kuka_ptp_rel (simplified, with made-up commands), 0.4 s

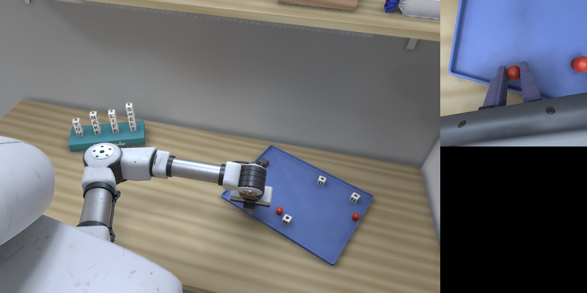R joints -36 88 93 115 117 88 -90, 746 -147 23, 40 7 -91, 17 -99 0, 19. Torso joints 576. Base. Camera 91 -289 867, 69 26 -68, 36 -93 2

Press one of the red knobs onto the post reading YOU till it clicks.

PTP_REL {A1 -0.21, A2 1.62, A3 -2.46, A4 0.32, A5 -2.51, A6 1.42, A7 0.63}
GRIP(0.3)
